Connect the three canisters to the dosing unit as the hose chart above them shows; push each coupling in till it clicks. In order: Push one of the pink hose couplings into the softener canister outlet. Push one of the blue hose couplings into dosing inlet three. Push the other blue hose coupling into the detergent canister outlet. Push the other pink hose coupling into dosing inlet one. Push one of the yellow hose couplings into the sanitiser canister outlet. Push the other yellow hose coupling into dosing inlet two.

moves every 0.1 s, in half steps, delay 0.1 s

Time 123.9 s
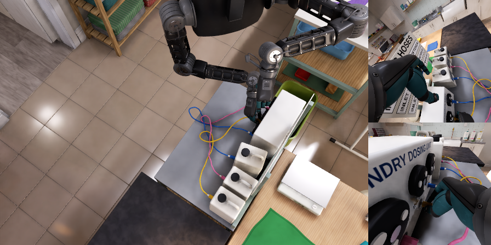C567 R576895421541587471441501420001t515536623i516560625m507545563r490543556e485855482 L561809405500600500509500600041t515492624i515415625m507457574r490460566e649759463

R517496492500520500500e534490467
R523496491501518498500e536490469
R526494491499512497500t509530485e529490471
R527494489e521492476
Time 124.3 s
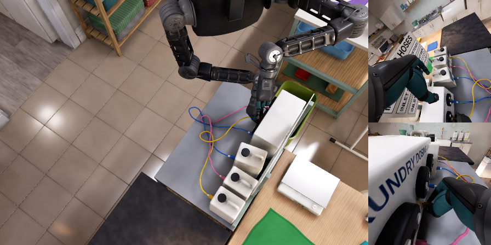C567 R578895420536587466431501428001t513537623i516560625m507545563r490543555e490853476 L561809405500600500509500600041t515492624i515415625m507457574r490460566e649759463

R524494490e517492478
R528492487t506530486e515492478
hold
hold
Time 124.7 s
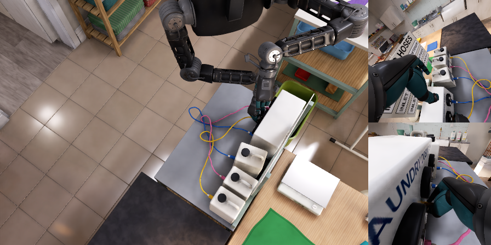C567 R579895420535587466430500428000t508538622i515561625m507545563r490543555e492852473 L560809405500600500509500600041t515492624i515415625m507457574r490460566e649759463

hold
R512496493e499498490
R502498497e488500485
R493500500498498499500e481500485
